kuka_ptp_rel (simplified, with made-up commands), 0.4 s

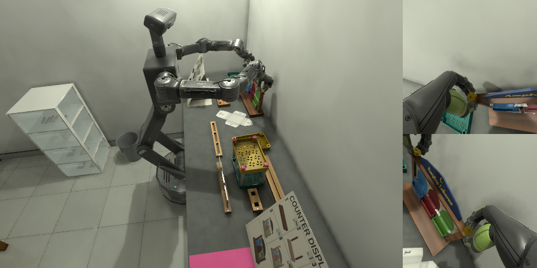R joints 92 22 -94 76 74 -55 33, 618 -33 205, -2 0 -100, 89 46 -2, 19, tips 14 29 124, 24 63 126, 6 62 125, -10 40 62, -21 40 56. L joints 76 42 -70 89 44 -87 70, 608 267 207, 0 -1 -100, -88 -47 0, 19, tips 15 -30 124, 24 -63 125, 6 -64 126, -10 -40 61, -21 -40 56. Torso joints 452. Base. Camera 188 -1118 925, 1 72 -69, 99 -9 -8

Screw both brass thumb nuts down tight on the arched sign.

R: PTP_REL {A1 1.33, A2 -3.90, A3 -2.00, A4 1.50, A5 -10.51, A6 -10.47, A7 27.93}
R: GRIP(3.6)
R: SET_thumb({thumb_x 1.1, thumb_y 2.2, thumb_z -1.3})
R: SET_ring({ring_x 0.1, ring_y 0.9, ring_z -3.0})
R: SET_little({little_x -0.8, little_y 0.6, little_z -2.5})
L: PTP_REL {A1 -1.47, A2 4.61, A3 2.02, A4 -0.12, A5 8.86, A6 12.90, A7 -23.17}
L: GRIP(3.9)
L: SET_ring({ring_x 0.1, ring_y -0.9, ring_z -4.1})
L: SET_little({little_x -0.7, little_y -0.5, little_z -2.6})
